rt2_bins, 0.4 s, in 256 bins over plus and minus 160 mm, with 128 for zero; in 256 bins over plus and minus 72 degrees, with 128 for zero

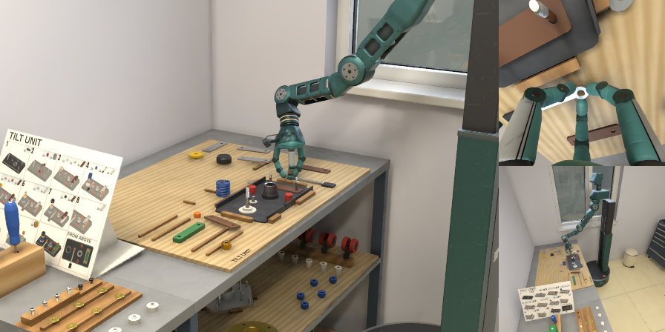R 477 40 808, 0 0 -100, 59 -80 0, 20, tips 0 -20 153, 14 8 153, -17 10 153. Base. Camera -613 2077 1629, 49 -81 -33, -85 -52 0

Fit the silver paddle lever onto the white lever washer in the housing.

0 128 128 128 128 128 128 255 128 143 120 112 119 115 146 117 115 128 128 128
